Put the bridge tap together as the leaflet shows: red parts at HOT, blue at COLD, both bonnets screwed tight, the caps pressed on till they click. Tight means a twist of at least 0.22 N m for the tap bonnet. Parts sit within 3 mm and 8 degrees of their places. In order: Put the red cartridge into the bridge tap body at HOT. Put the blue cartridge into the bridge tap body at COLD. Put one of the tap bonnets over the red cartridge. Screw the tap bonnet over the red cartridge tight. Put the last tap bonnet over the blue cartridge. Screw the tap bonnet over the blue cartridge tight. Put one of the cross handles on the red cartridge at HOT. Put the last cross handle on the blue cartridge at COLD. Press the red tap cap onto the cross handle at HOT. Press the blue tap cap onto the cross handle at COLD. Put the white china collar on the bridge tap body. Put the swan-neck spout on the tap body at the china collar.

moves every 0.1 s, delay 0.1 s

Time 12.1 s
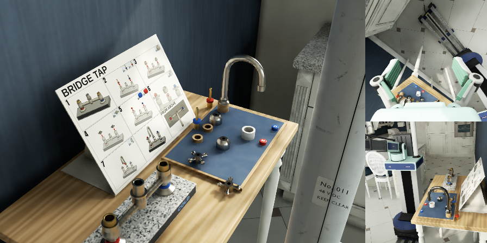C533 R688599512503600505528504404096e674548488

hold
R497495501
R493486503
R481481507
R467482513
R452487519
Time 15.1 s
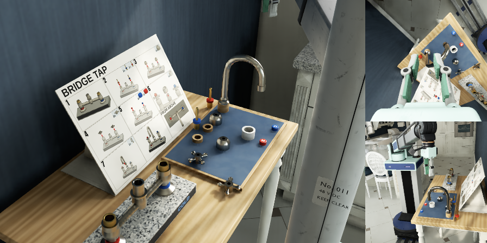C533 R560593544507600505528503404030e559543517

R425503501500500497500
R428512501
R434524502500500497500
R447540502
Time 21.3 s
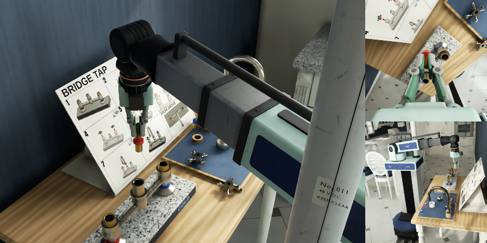C533 R472630439496599512599502516007e491577417

R486486428502475500500
R486487428502476500500
R486487428502478500500
R487489428502479500500
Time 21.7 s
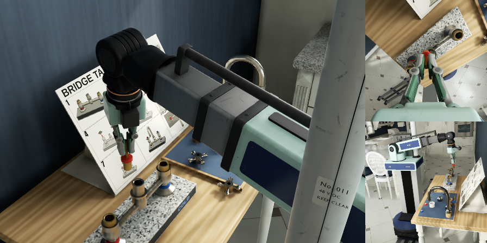C533 R468625415493599513590501544007e491574392

R487493430502481501500
R488503437501483501500
R490514448501486501500
R494523465
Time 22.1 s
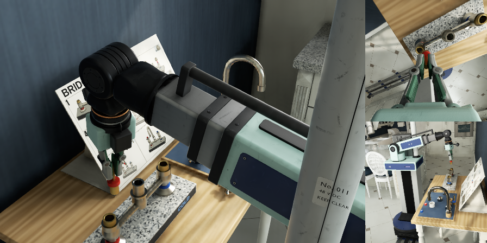C533 R464625395490599514580500560007e491574374

R497526481500495500500
R499520492
hold
hold
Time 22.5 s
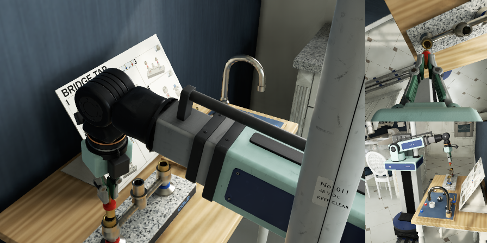C533 R463631390489599513578500563007e491579370

hold
hold
R499493501
R498488503
R496492508
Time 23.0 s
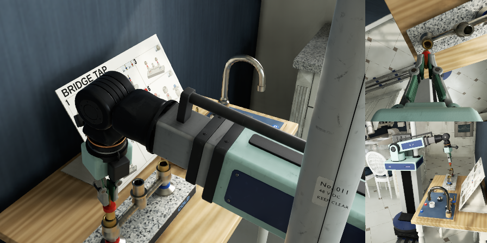C533 R463631390489599513577500563007e491579370

R494503512
R495513511
R496517508
R499513504
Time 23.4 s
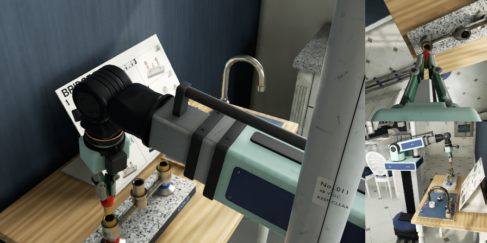C533 R462631392489599513577500563007e489579373

hold
hold
R500501500
hold
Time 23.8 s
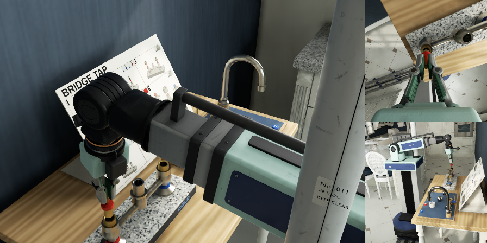C533 R461634393489599513577500563007e489582373

hold
R500501500501500500500
R500503500501500501500
R500505500
R500507500
R500507500
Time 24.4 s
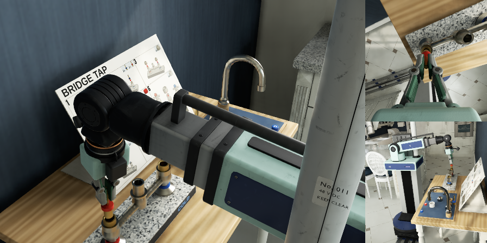C533 R461635393488598514577500563007e489582373

R500507500
R500507500
R500507500
R500507500
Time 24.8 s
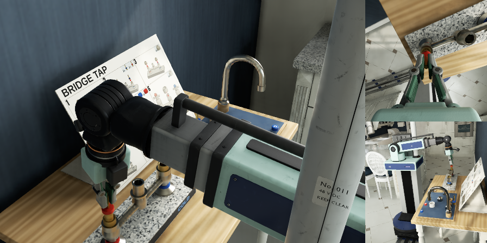C533 R461637393488598514577500563007e490584373

R500507500
R500507500
R500507500
R500507500
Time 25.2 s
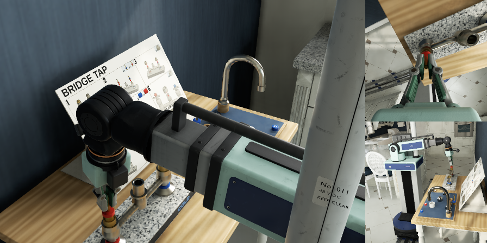C533 R461640393488598514577500563007e490586373

R500507500
R500507500
R500506500
R500505500
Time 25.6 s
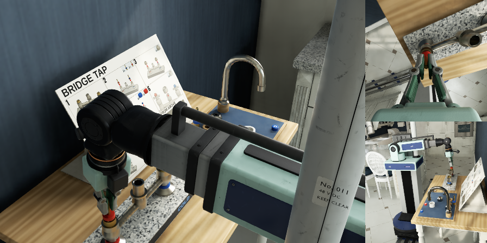C533 R461642393488598514577500563007e490588373

hold
hold
hold
R500500500
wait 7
R500500500500500500523
hold
